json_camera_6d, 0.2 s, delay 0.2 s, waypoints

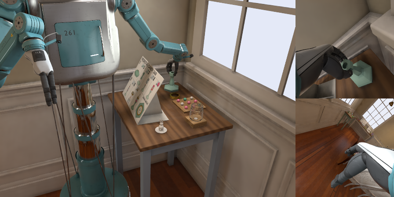R -315 -17 786, -1 89 46, 46 41 -79, 96, tips 15 -12 123, 21 106 124, 4 106 125. L 179 -184 1767, -1 89 46, 53 39 -75, 36, tips 15 -22 124, 21 -74 125, 4 -72 125. Base. Camera 1559, 1 -89 -46
{"right": {"position": [-0.315, -0.017, 0.786], "rotation": [0.887, -0.204, 0.414, 0.461, 0.410, -0.787], "gripper": 0.096, "thumb": [0.015, -0.012, 0.123], "index": [0.021, 0.106, 0.124], "middle": [0.004, 0.106, 0.125]}, "left": {"position": [0.179, -0.184, 1.767], "rotation": [0.848, -0.235, 0.475, 0.530, 0.390, -0.753], "gripper": 0.036, "thumb": [0.015, -0.022, 0.124], "index": [0.021, -0.074, 0.125], "middle": [0.004, -0.072, 0.125]}, "base": [0.000, 0.000, 0.000]}

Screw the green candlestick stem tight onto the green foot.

{"right": {"position": [-0.315, -0.017, 0.786], "rotation": [0.887, -0.204, 0.414, 0.461, 0.410, -0.787], "gripper": 0.096, "thumb": [0.015, -0.012, 0.123], "index": [0.021, 0.106, 0.124], "middle": [0.004, 0.106, 0.125]}, "left": {"position": [0.179, -0.183, 1.766], "rotation": [0.970, 0.115, -0.214, -0.243, 0.443, -0.863], "gripper": 0.021, "thumb": [0.016, -0.038, 0.120], "index": [0.020, -0.061, 0.122], "middle": [0.004, -0.066, 0.123]}, "base": [0.000, 0.000, 0.000]}
